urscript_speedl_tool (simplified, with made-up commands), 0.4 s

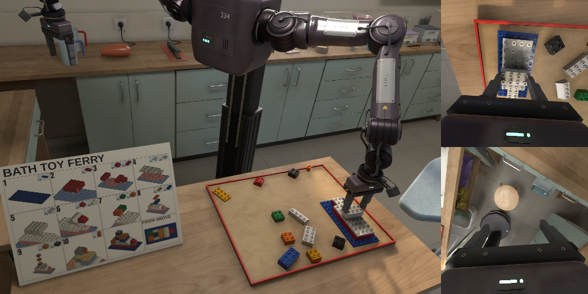R -511 417 1069, 0 100 0, -80 0 61, 110. L 487 702 717, 0 100 0, -96 0 -30, 57. Base. Camera 779, 5 57 82, 100 -8 0

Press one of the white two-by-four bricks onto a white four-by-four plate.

right: speedl(in_tool([-0.001, 0.005, 0.001, 0.01, 0.00, 0.00]), a=5)
right: rq_move(0)
left: speedl(in_tool([-0.002, 0.002, 0.031, 0.00, 0.00, 0.00]), a=5)
left: rq_move(137)
set_base([0.000, 0.000, 0.000])
